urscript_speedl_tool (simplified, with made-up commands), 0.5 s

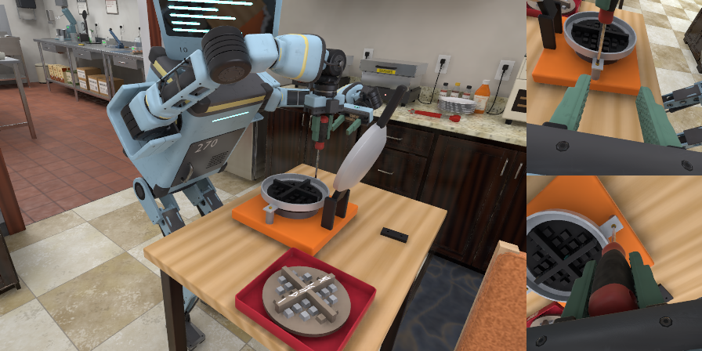R 187 291 919, 2 100 -2, 87 -1 49, 32. L 285 310 1066, -62 38 -68, -74 0 68, 49. Base. Camera 520, 2 42 91, 100 -5 0

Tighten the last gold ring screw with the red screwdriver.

right: speedl(in_tool([-0.003, -0.001, -0.018, -0.02, 0.01, -0.24]), a=5)
right: rq_move(254)
left: speedl(in_tool([0.000, 0.000, 0.000, 0.00, 0.00, 0.00]), a=5)
left: rq_move(142)
set_base([0.000, 0.000, 0.000])
